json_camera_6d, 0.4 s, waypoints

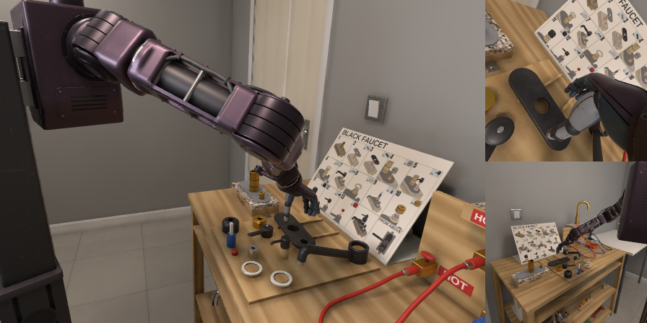R 153 148 818, -1 95 31, 81 -17 56, 71, tips 13 -2 104, 18 81 105, 3 81 106, -10 82 102, -23 82 89. Base. Camera 474, 3 -95 -31
{"arm": {"position": [0.153, 0.148, 0.818], "rotation": [-0.585, -0.260, 0.768, 0.811, -0.175, 0.559], "gripper": 0.071, "thumb": [0.013, -0.002, 0.104], "index": [0.018, 0.081, 0.105], "middle": [0.003, 0.081, 0.106], "ring": [-0.010, 0.082, 0.102], "little": [-0.023, 0.082, 0.089]}, "base": [0.000, 0.000, 0.000]}

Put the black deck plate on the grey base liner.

{"arm": {"position": [0.156, 0.171, 0.851], "rotation": [-0.347, -0.296, 0.890, 0.937, -0.083, 0.338], "gripper": 0.071, "thumb": [0.013, -0.003, 0.105], "index": [0.018, 0.081, 0.105], "middle": [0.003, 0.081, 0.106], "ring": [-0.010, 0.081, 0.102], "little": [-0.023, 0.082, 0.089]}, "base": [0.000, 0.000, 0.000]}
